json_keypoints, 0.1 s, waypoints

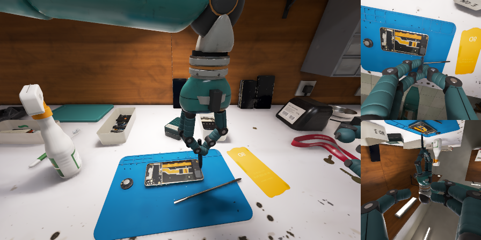R 338 -222 932, 50 87 0, -87 50 -1, 33, tips 0 -26 130, 12 25 131, -12 24 131. L 421 -47 861, 1 0 -100, 21 -98 0, 0, tips 0 9 145, 12 -7 147, -12 3 143. Base. Head -1 29. Camera 198 -1 1047, 88 -1 -48, -1 -100 0
{"right": {"points": [278.1, -326.5, 932.5, 361.1, -235.8, 932.4, 314.8, -209.1, 932.1], "thumb": [0.0, -26.0, 129.7], "index": [11.5, 24.7, 131.1], "middle": [-11.5, 24.5, 130.7]}, "left": {"points": [420.2, -46.7, 981.2, 423.1, -56.8, 861.2, 418.8, -37.3, 861.1], "thumb": [0.0, 9.0, 145.0], "index": [11.5, -6.9, 146.6], "middle": [-11.5, 3.4, 143.0]}, "base": [0.0, 0.0, 0.000], "head": [-0.010, 0.498]}

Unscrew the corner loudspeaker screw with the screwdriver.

{"right": {"points": [278.4, -326.3, 932.2, 361.6, -235.7, 932.2, 315.1, -208.9, 931.9], "thumb": [0.0, -25.6, 130.0], "index": [11.5, 24.8, 131.0], "middle": [-11.5, 24.9, 130.5]}, "left": {"points": [417.5, -48.0, 979.8, 423.5, -56.6, 859.9, 412.3, -40.0, 859.8], "thumb": [0.0, -2.4, 140.2], "index": [11.5, 10.0, 138.6], "middle": [-11.5, 5.7, 142.0]}, "base": [0.6, 0.6, -0.001], "head": [-0.010, 0.487]}
